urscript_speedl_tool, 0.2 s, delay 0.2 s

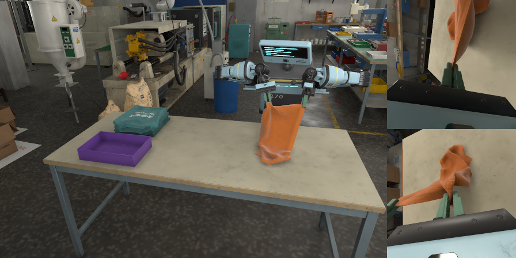R 419 559 1506, 11 82 -57, -97 22 13, 10. L 609 564 1460, -30 67 -68, 18 74 65, 3. Base. Camera 788, -1 43 90, 100 3 0

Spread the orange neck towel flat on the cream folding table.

speedl(in_tool([-0.124, 0.003, 0.012, -0.04, -0.23, 0.06]), a=5) # right
rq_move(240) # right
speedl(in_tool([0.001, 0.131, -0.015, -0.18, 0.00, -0.01]), a=5) # left
rq_move(254) # left
set_base([0.000, 0.000, 0.00])
